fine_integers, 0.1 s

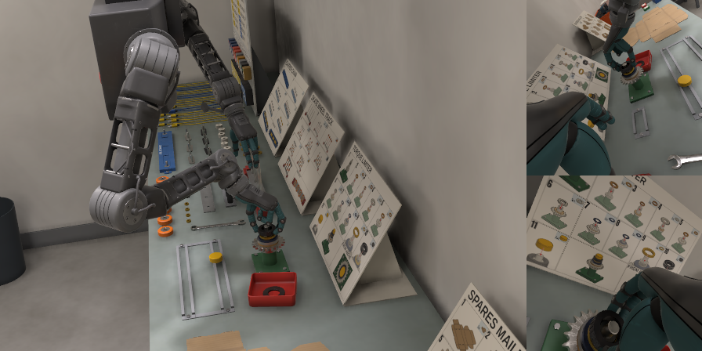R 273 -143 122, 1 0 -100, 94 -34 1, 41, tips 16 19 124, 24 77 125, 6 75 125, -11 43 55. L 262 177 199, 1 0 -100, -34 94 -1, 96, tips 15 12 123, 23 -106 124, 6 -107 126, -10 -40 66. Camera 85 -1766 1024, 11 90 -41, 98 -16 -9
27282,-14323,12192,25716,17978,73,4128,1563,1945,12415,2394,7656,12541,562,7489,12544,-1078,4300,5541,26235,17685,19865,-5418,30822,-88,9600,1508,1214,12304,2349,-10600,12416,648,-10682,12575,-990,-4049,6568

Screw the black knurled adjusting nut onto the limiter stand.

27222,-14242,12189,25742,17964,-32,2641,1963,5545,11215,2215,5854,12142,527,5405,11837,-1080,4303,5535,26206,17684,19850,-5419,30823,-93,9600,1512,1218,12318,2343,-10609,12453,640,-10749,12568,-989,-4048,6577
